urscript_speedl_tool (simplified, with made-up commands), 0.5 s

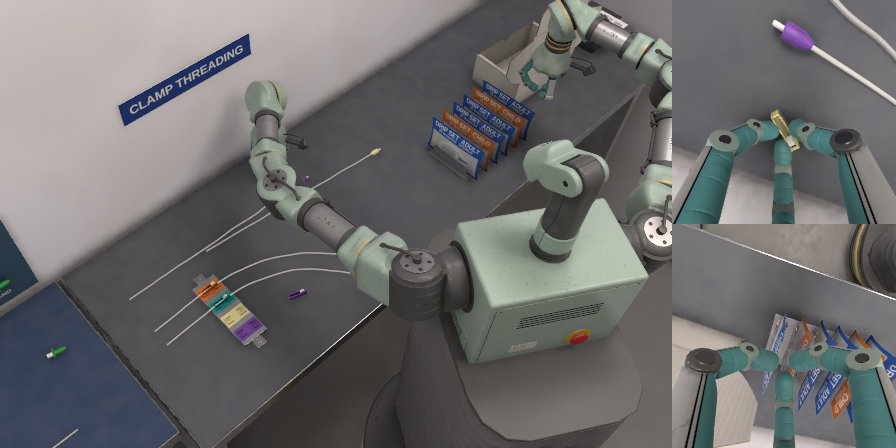R 519 1190 1281, 0 100 5, -86 2 -51, 13, tips 0 -14 133, 12 7 133, -13 8 133. L -142 1352 1171, 0 100 1, 21 1 -98, 12, tips 0 14 147, 11 -8 146, -12 -8 146. Base. Camera 1368, 1 81 59, 100 -2 0

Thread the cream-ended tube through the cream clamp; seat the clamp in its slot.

right: speedl(in_tool([0.000, 0.000, 0.000, 0.00, 0.00, 0.00]), a=5)
right: rq_move(232)
right: set_thumb([0.000, 0.000, 0.000])
right: set_index([0.000, 0.000, 0.000])
right: set_middle([0.000, 0.000, 0.000])
left: speedl(in_tool([0.000, 0.000, 0.000, 0.00, 0.00, 0.00]), a=5)
left: rq_move(255)
left: set_thumb([0.000, 0.000, 0.000])
left: set_index([-0.002, 0.001, -0.002])
left: set_middle([0.000, 0.000, 0.000])
set_base([0.000, 0.000, 0.000])
